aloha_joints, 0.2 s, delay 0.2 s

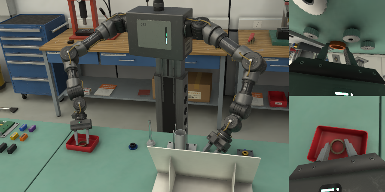R joints 70 32 -115 74 -8 -14 -86, 675 -202 22, 58 36 -73, 52 -85 0, 47. L joints 63 62 -117 79 8 12 -106, 554 440 18, 58 -45 -68, 62 79 0, 47. Torso joints 801. Camera 1760 750 1018, -79 -41 -47, -43 90 -6
[1.097, 1.079, -2.050, 1.373, 0.131, 0.205, -1.853, 0.43, 1.216, 0.557, -2.002, 1.295, -0.138, -0.237, -1.507, 0.43, 0.801]

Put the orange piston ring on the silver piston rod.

[1.096, 1.078, -2.050, 1.371, 0.131, 0.206, -1.853, 0.34, 1.215, 0.556, -2.002, 1.294, -0.138, -0.236, -1.507, 0.56, 0.801]
